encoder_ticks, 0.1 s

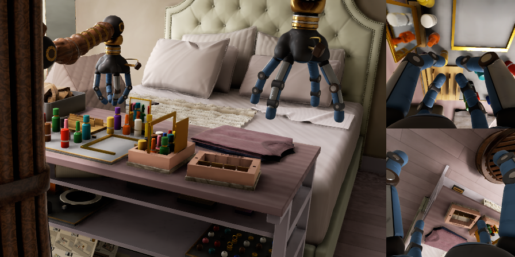R joints 103 71 -107 127 65 -89 -62, 414 -502 326, 0 0 -100, 0 100 0, 195, tips 0 -110 179, 109 0 179, 0 109 179, -109 0 179. L joints 10 14 6 91 -1 -105 47, 625 379 155, 1 -1 -100, -46 -89 0, 36, tips 0 28 179, 28 0 179, 0 -28 179, -28 0 179. Torso joints 616. Base. Camera -594 -1002 553, 76 60 -26, 63 -77 6
3215,2853,834,3494,2785,1036,1338,195,0,-110,179,109,0,179,0,109,179,-109,0,179,2165,2208,2111,3085,2041,857,2583,36,0,28,179,28,0,179,0,-28,179,-28,0,179,616,0,0,2048

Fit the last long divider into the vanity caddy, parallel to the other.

3215,2853,834,3493,2785,1036,1338,195,0,-110,179,109,0,179,0,109,179,-109,0,179,2218,2242,2131,3015,2026,892,2503,37,0,28,178,28,0,179,0,-29,178,-28,0,179,616,0,0,2048
